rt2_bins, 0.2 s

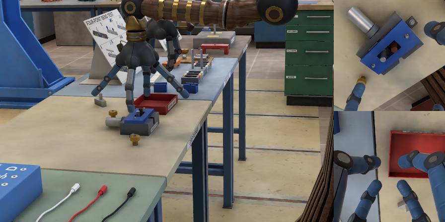R 566 -294 928, 0 1 -100, 71 70 0, 48, tips 0 -33 179, 34 0 179, 0 34 179, -34 0 178. L 565 17 898, 0 0 -100, -2 -100 0, 152, tips 0 85 179, 144 0 159, 0 -86 179, -146 0 158. Base. Camera 107 1605 1352, 22 -93 -29, -98 -22 -4

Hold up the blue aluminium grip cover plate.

0 128 128 128 128 128 128 193 128 128 128 128 128 128 128 128 128 128 128 128 128 128 128 128 128 128 57 128 128 128 128 128 128 128 128 128 128 128 128 128 128 128
